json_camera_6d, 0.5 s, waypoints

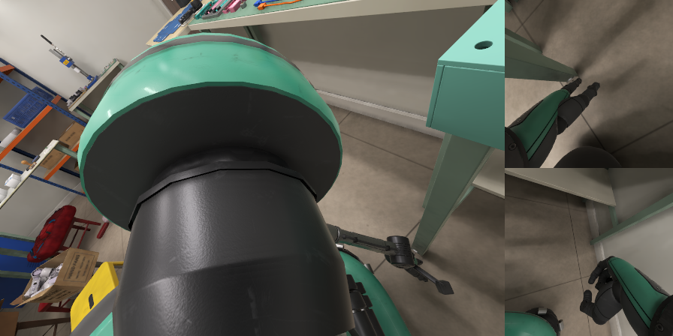R 422 412 158, 20 62 76, 97 1 -26, 5, tips 18 32 106, 18 61 108, 7 44 74, -10 40 66, -21 39 60. L 478 361 649, -2 84 54, -86 26 -44, 49, tips 69 -88 86, 35 -146 93, 6 -157 98, -23 -148 94, -49 -123 83. Base. Head 80 49. Camera 981, -50 -50 -71
{"right": {"position": [0.422, 0.412, 0.158], "rotation": [0.170, -0.788, 0.591, 0.966, 0.014, -0.259], "gripper": 0.005, "thumb": [0.018, 0.032, 0.106], "index": [0.018, 0.061, 0.108], "middle": [0.007, 0.044, 0.074], "ring": [-0.010, 0.040, 0.066], "little": [-0.021, 0.039, 0.060]}, "left": {"position": [0.478, 0.361, 0.649], "rotation": [0.516, 0.472, -0.715, -0.856, 0.263, -0.444], "gripper": 0.049, "thumb": [0.069, -0.088, 0.086], "index": [0.035, -0.146, 0.093], "middle": [0.006, -0.157, 0.098], "ring": [-0.023, -0.148, 0.094], "little": [-0.049, -0.123, 0.083]}, "base": [0.000, 0.000, 0.000], "head": [1.389, 0.850]}

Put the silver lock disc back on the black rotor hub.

{"right": {"position": [0.422, 0.412, 0.159], "rotation": [0.170, -0.788, 0.591, 0.966, 0.014, -0.259], "gripper": 0.005, "thumb": [0.018, 0.032, 0.106], "index": [0.018, 0.061, 0.107], "middle": [0.007, 0.044, 0.074], "ring": [-0.010, 0.040, 0.065], "little": [-0.021, 0.039, 0.059]}, "left": {"position": [0.480, 0.378, 0.663], "rotation": [0.516, 0.473, -0.714, -0.857, 0.292, -0.425], "gripper": 0.048, "thumb": [0.069, -0.088, 0.086], "index": [0.035, -0.146, 0.093], "middle": [0.006, -0.157, 0.098], "ring": [-0.023, -0.148, 0.093], "little": [-0.049, -0.124, 0.082]}, "base": [0.000, 0.000, 0.000], "head": [1.387, 0.850]}
